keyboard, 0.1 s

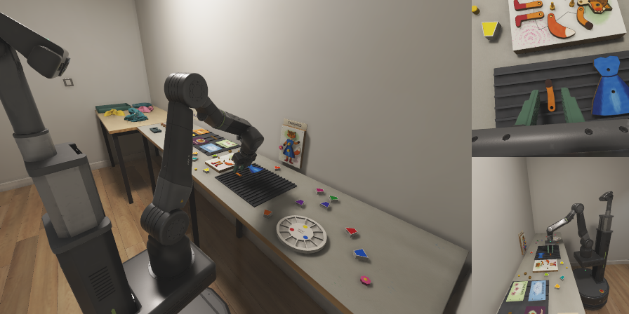R 11 495 966, -27 87 41, 83 0 56, 32. Base. Camera 1342, 0 40 91, 100 1 0

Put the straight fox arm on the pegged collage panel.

> f5 x9
